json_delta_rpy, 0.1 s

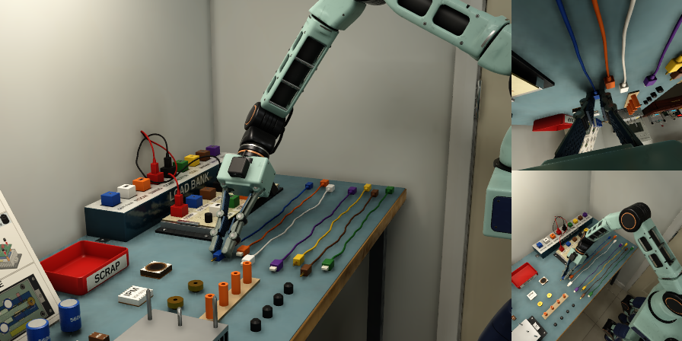R 557 168 23, 0 71 -71, -100 1 0, 13. Base. Camera 20 1166 479, 41 -87 -27, -91 -42 -1

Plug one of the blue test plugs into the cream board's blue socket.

{"arm": {"position": {"x": 4.4, "y": -3.0, "z": 11.0}, "rotation": {"roll": -0.5, "pitch": -1.9, "yaw": 1.0}, "grip": 0.00}}
